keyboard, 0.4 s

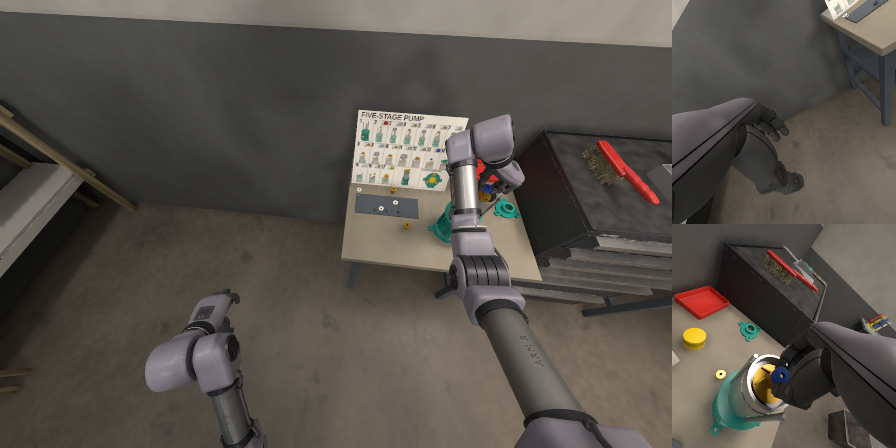R 456 536 424, -1 100 0, 100 1 -4, 17, tips 15 30 124, 22 64 124, 5 61 125, -12 43 56, -28 40 51. L -286 659 81, -5 100 -2, 12 -1 -99, 59, tips 15 -10 125, 24 -84 126, 5 -84 125, -14 -85 122, -36 -84 109. Base. Camera 1574, 0 87 49, 100 0 0

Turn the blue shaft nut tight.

R> f1 w1 q21 z3 thumb -5 -20 5 index 1 6 2 middle 0 8 4
